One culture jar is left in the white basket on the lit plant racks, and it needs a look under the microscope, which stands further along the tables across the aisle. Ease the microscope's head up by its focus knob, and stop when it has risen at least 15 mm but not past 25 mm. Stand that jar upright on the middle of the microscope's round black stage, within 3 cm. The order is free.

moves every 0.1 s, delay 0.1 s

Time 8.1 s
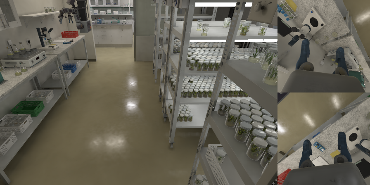C531 R168609999513596476468481407072e192562999 L154596999459591507550529419072e211554999

hold
L499501500501499500500
L497502499503494500500
L492505497507486500500
L487508495513475500500
L481512492519464500500
L476516490524454500500e497500486
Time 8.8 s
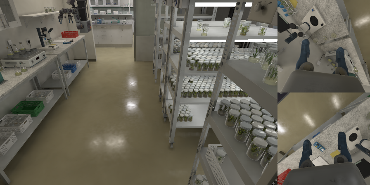C531 R168609999513596476468481407072e192562999 L152597999458590508560534428072e211554999

L472520489529445499500e497500484
L470523488532437498500e497500482
L469525487535432498500
L469526487537429498500
L471527488538429498500
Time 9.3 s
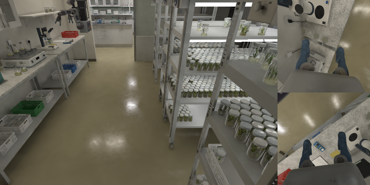C531 R168609999513596476468481407072e192562999 L141605999453588510588547502072e209554999

L474527489537431497500e496503481
L478526490534436497500e497503482
L482523492531442498500e498503484
L486520493526450499500e498502487
L489516495521460499500e498502490
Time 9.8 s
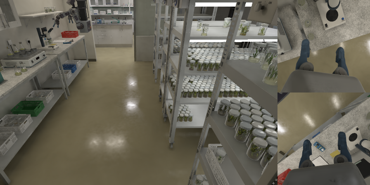C531 R168609999513596476468481407072e192562999 L131615999449585507545520587072e207555999

L492511496515472499500e499502493
L496506498509483500500e499501496
L498503499e500500498
hold
L500500500500499500500
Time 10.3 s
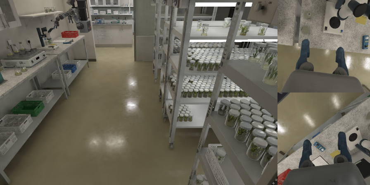C531 R168609999513596476468481407072e192562999 L128619999447585504508500600072e206556999

hold
hold
hold
B500501501
B498506502
B496513505
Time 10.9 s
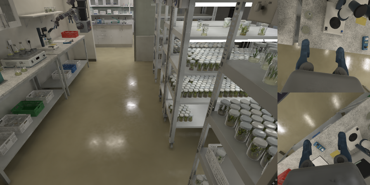C531 R168609999513596476468481407072e192562999 L129620999447585504507500600072e206556999

L500500499 B493520507
B491527510
B490533513
B488539515
B486544517
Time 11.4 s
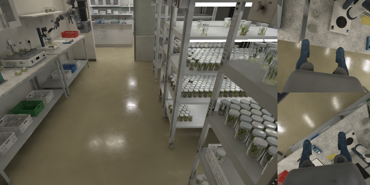C531 R173609999514596476471481406072e194562999 L137620989447585502503500600072e212556999

B483549519
B482554521
B481558522
B480562523
B478565525
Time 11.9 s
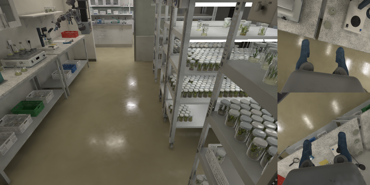C531 R184609999515596478479481404072e200562999 L156619954447585498496500600072e228556998

B477567526
B477568527
B477569527
B476570527
B476569526
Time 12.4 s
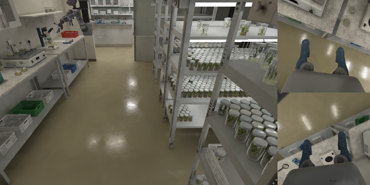C531 R203609999517596479488481403072e211561999 L185619911447585493486500599072e252556962

B477568526
B478567526
B478565525
B479561523
B481557522
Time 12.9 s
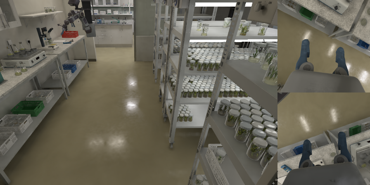C531 R225609979519596481497481402072e226561999 L217619871448585488477500597072e279556929

B483553521
B484549519
B485544517
B487538514
B490532512
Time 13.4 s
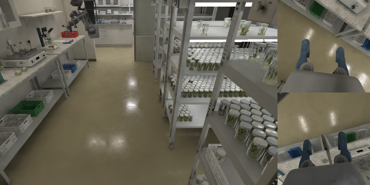C531 R244609953521596482504481402072e240561999 L244619845449585484470500595072e302556905

B492526510
B494519508
B496512505
B498506502
B500504501
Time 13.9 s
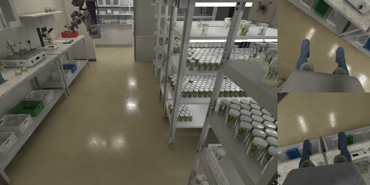C531 R252609942521596483507481402072e248561999 L255619834450585483467500594072e313556895

B501508503
B502516506
B503524509
B503531512
B504537515
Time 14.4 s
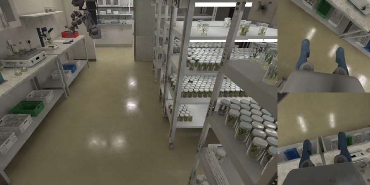C531 R255609934521596483509481402072e249562999 L260620826450585481465500594072e317556889

B504543517
B505549519
B505554521
B506559522
B506563524
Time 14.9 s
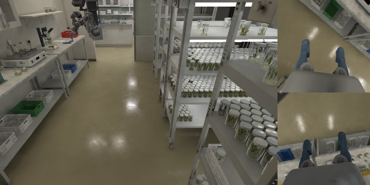C531 R266609905523596485516481403072e254562978 L278620798451585478459500591072e330556867

B506566526
B506569527
B506571527
B507573528
B507573529
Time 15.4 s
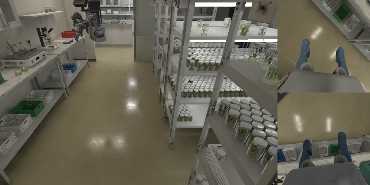C531 R285609867524596487525481405072e266562938 L308619761454585473450500587072e352556835

B507573529
B506572528
B506571527
B506568526
B506565525
